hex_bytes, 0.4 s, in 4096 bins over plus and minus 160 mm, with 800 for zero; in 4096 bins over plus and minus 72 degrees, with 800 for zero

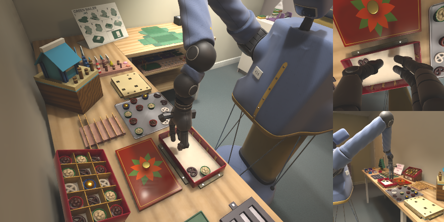R 76 591 508, 0 100 -1, -23 1 97, 25, tips 0 -25 177, 15 23 178, -15 23 178. Base. Camera 674, 3 65 76, 100 -5 0

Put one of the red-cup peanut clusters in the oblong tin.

9C1CEC831800800800D44800800800800800800800800800800800800
